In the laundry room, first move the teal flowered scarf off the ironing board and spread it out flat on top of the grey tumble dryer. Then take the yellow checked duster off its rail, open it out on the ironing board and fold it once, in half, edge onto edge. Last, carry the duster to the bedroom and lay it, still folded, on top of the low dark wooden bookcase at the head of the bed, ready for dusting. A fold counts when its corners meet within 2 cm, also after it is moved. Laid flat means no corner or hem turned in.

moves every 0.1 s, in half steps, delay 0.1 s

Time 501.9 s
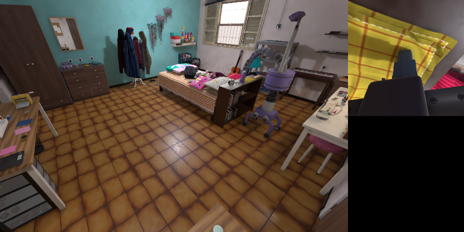C532 R831729923500600500404500528000e847611903

R506498497
R509498496
R514498496
R516498496
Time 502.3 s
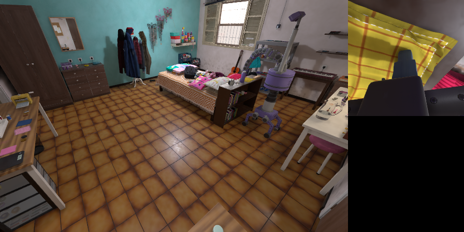C532 R831729923500600500404500528000e848611903

R516500496
R515498497
R513498498
hold
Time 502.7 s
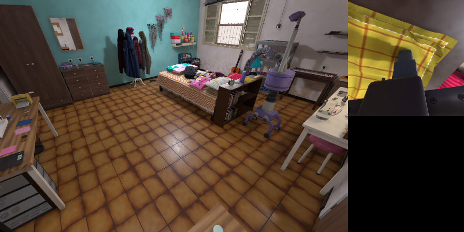C532 R834729922500600500404500528000e850611904

hold
hold
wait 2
R498500499
R493498500
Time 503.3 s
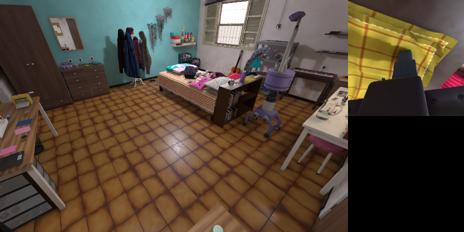C532 R835729922500600500404500528000e851611904

R489498503
R486498504
R486498504
R486498504500500500500
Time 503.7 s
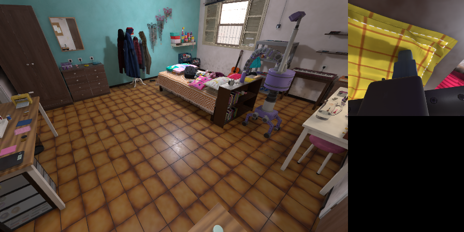C532 R832729923500600500404500528000e849611903

R490498501
hold
hold
hold
hold
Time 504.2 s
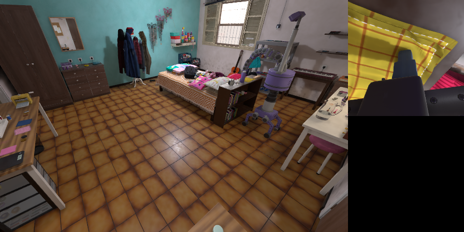C532 R830729923500600500404500528000e847612903

R503486499
R503472499
R504446500
R508424502500502500513
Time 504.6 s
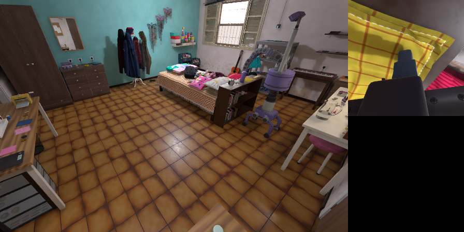C532 R830726923500600500404500528000e847609903

R520410514500508500500
R535408523500514500529
R544408532500518500500
R551412536498520499540
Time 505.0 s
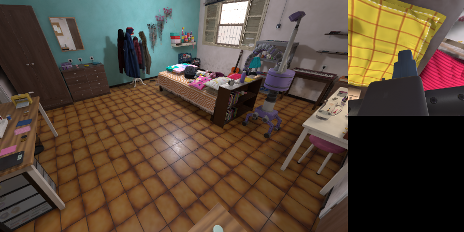C532 R835708926500600500406500535000e855594904

R553412540498522499540
R556416539500522500540
R554414538500522500540
R554414538500522500540
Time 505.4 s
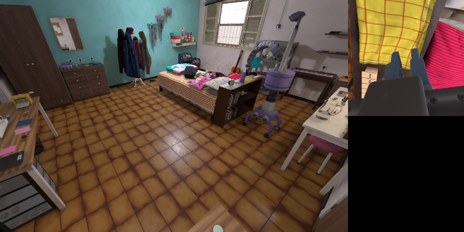C532 R846690934500600500413500549023e868580906

R554414538500522500540
R554416535500520500540
R548422532498518499540
R542432531498516499540
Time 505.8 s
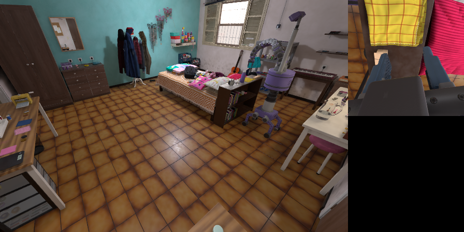C532 R857672942499600500421500562059e880569906

R530448524500514500500
R519468511
R510484503501504498500
hold
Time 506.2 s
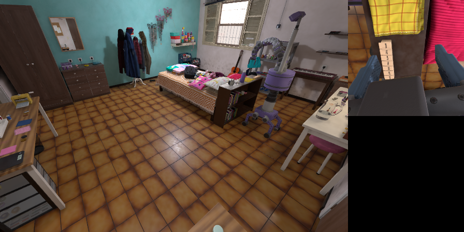C532 R863663947499600500426500568094e886563905

hold
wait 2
R498496499
hold
hold
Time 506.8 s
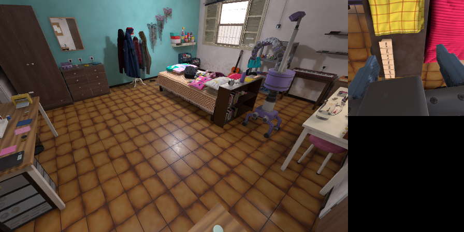C532 R863663947500600500427500568094e885563905

hold
R495508497500500500496
R489524496500502500485
R477546496502504501500
R466566495502506501483
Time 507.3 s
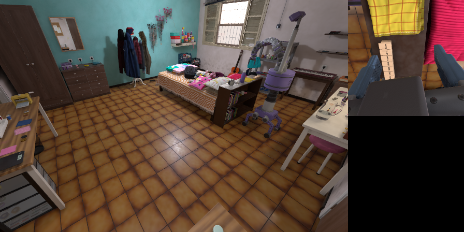C532 R861666947500600500427500569083e884565906

R459582495502508501500
R456590493502510501481
R455592495502510504500
R456594493501508503481
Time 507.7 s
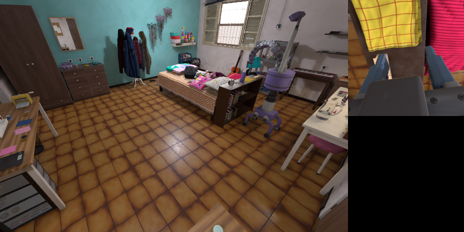C532 R853683946500600500431500573057e875576909

R455592495503508502500
R455592495503510502485e441586499
R462582494502508501500
R472576493502506501500
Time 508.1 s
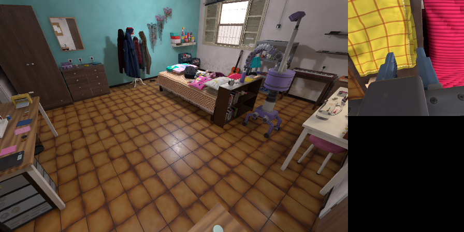C532 R844703946499600501437498577030e863593911

R481562496503504502500
R490554497
R495550497
R500550496
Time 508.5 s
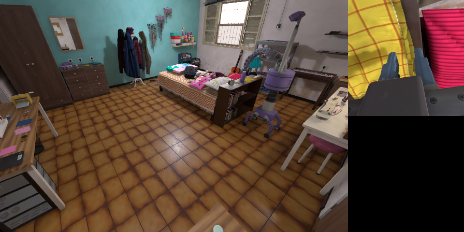C532 R839718945498600502439497579028e856606911

R501540498
R501528498
R503514499
hold
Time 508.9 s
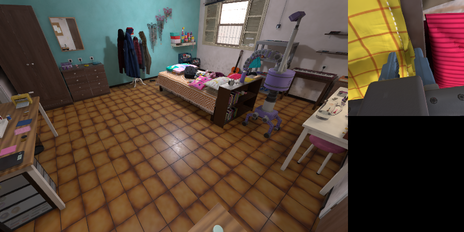C532 R839727945498600502439497579028e853614912

hold
hold
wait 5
R503498499
R503502499
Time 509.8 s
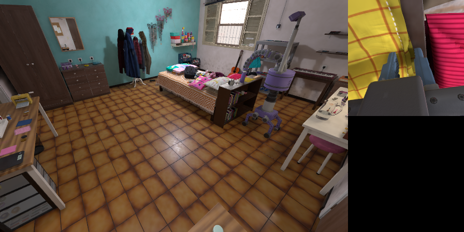C532 R839728945498600502439497579028e853615912

hold
R500500500
R500498500
hold
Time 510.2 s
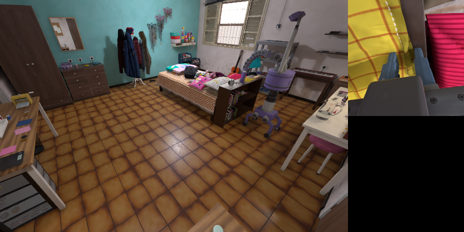C532 R839729945498600502439497579028e853616912

R503498499
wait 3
R501498498500500500494
R504500498
R506498494500500500494
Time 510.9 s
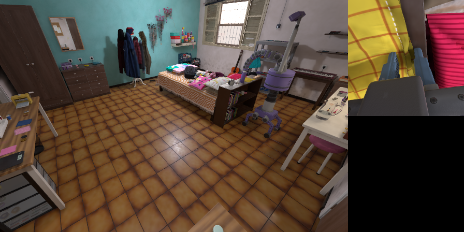C532 R839729945498600502439497579023e853616912

R506498494
R506498494500500500494
R507500492
R507498492500500500497
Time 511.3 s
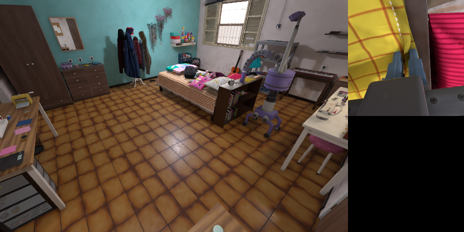C532 R840729944498600502439497579011e854616912

R507498492
R507500492
R507500492500500500495
R506500494
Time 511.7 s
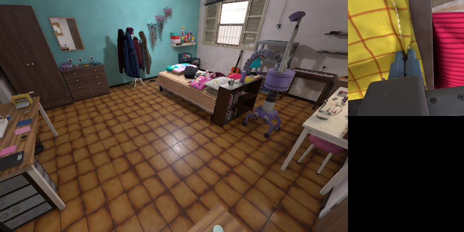C532 R841729943498600502439497579007e855615911

hold
hold
R502500497
hold
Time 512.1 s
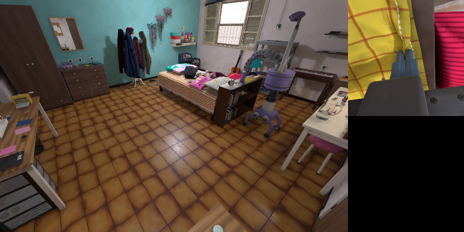C532 R841729942498600503439497579002e855615911

hold
R503492499
R503488499
R503484499
R503480499
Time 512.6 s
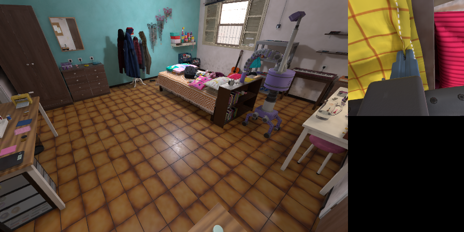C532 R841728942498600502439497579002e855614911

R501478498
R501480498
hold
hold
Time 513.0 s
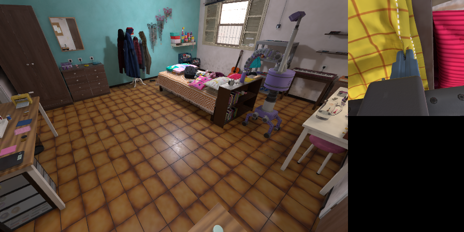C532 R841725942498600502439497579002e856611911

hold
hold
hold
hold
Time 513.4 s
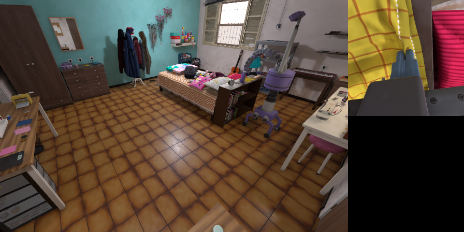C532 R841724942498600502439497579002e856610911

hold
hold
R496496502498502499500
R488496505
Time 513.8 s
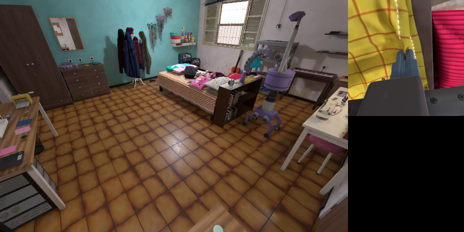C532 R841724942499600502439497579002e856610911

R484496504498500499500
R484498504498500499500
R485502503
R487504502498500499500
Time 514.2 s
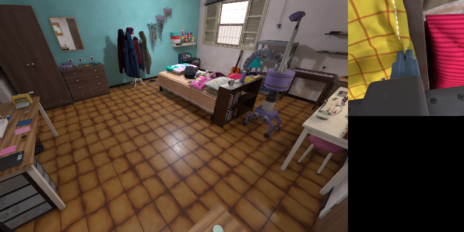C532 R838724944499600501440499580002e853612911

R488506500
R490510501
R493510500
R496508500
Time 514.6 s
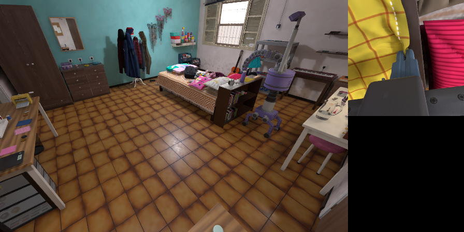C532 R835727944500600500440500580002e850615911

hold
hold
hold
R504498498500500500510
R505500496500498500514
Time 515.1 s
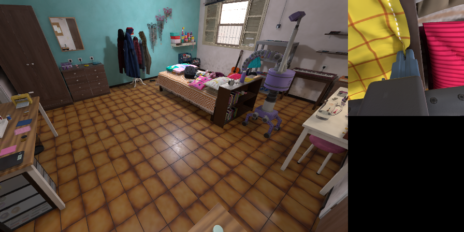C532 R834728944500600500440500580002e849616911

R505500496
hold
hold
R501498498500502500506
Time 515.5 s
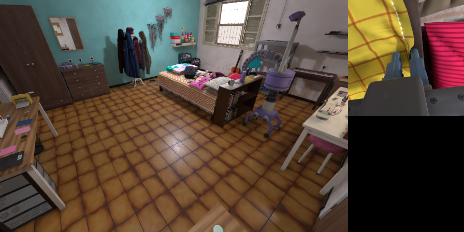C532 R835728944500600500439500579016e849616911

R500498500
R498496503
R494496510
R488496516
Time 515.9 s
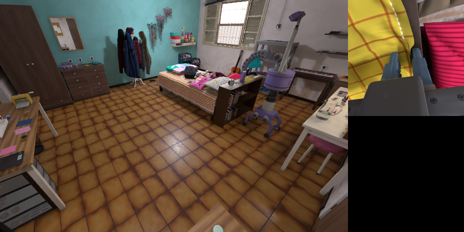C532 R834728944500600500440500580022e849616911

R484492521
R484484521500500500505
R491462516
R498436508500500500508
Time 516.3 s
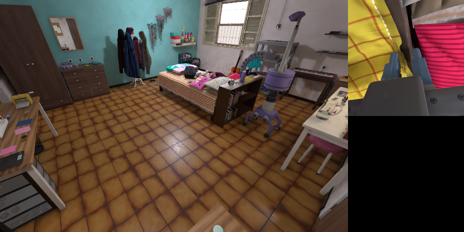C532 R831726949500600500440500580027e846616912

R507416500500504500500
R518408492499510502508
R532414484500522500500e535426488
R543422476498532499508e544432484
